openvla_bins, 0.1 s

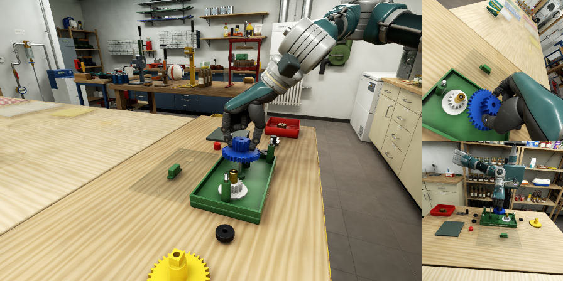R 66 6 482, 1 93 38, -93 -14 35, 19, tips 15 23 124, 15 68 125, 6 45 63, -10 43 56, -22 42 50. Base. Camera 290, -1 -93 -37

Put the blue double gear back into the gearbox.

128 130 129 128 128 128 8 128 128 128 128 128 128 128 128 128 128 128 128 128 128 128 128 128 128
